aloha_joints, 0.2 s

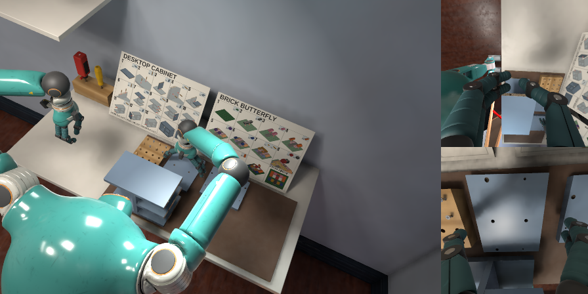R joints 106 34 -101 77 -76 67 -29, 521 -45 68, 0 0 -100, 1 -100 0, 126, tips 0 -88 138, 12 86 139, -12 86 139. L joints 148 96 -112 132 -59 88 59, 306 271 308, 1 1 -100, 100 1 1, 12, tips 0 16 145, 12 -14 147, -12 -14 146. Torso joints 468. Base. Camera -193 -351 1284, 58 14 -80, 41 -90 13
[2.587, 1.678, -1.959, 2.308, -1.038, 1.529, 1.030, 0.10, 0.000, 0.016, 0.145, 0.012, -0.014, 0.147, -0.012, -0.014, 0.146, 1.843, 0.591, -1.756, 1.350, -1.324, 1.164, -0.508, 1.00, 0.000, -0.088, 0.138, 0.012, 0.086, 0.139, -0.012, 0.086, 0.139, 0.468, 0.000, 0.000, 0.000]

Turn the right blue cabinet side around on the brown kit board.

[2.587, 1.678, -1.959, 2.307, -1.038, 1.529, 1.030, 0.10, 0.000, 0.015, 0.145, 0.012, -0.014, 0.146, -0.012, -0.014, 0.146, 1.850, 0.589, -1.772, 1.347, -1.329, 1.186, -0.490, 1.00, 0.000, -0.087, 0.138, 0.012, 0.086, 0.139, -0.012, 0.086, 0.139, 0.468, 0.000, 0.000, 0.000]
